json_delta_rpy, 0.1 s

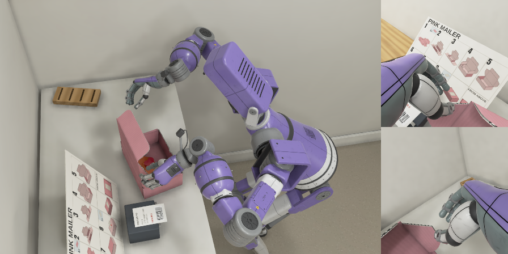R 551 -193 222, 56 53 -63, 67 -74 -2, 24, tips 15 27 124, 22 66 125, 4 66 125, -12 67 122. L 539 140 222, 60 -48 -63, -61 -79 2, 23, tips 15 -28 124, 21 -66 126, 4 -67 125, -12 -67 121. Base. Camera 567 1080 1559, -12 -64 -76, -98 18 1

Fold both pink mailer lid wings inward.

{"left": {"grip": 0.25}}
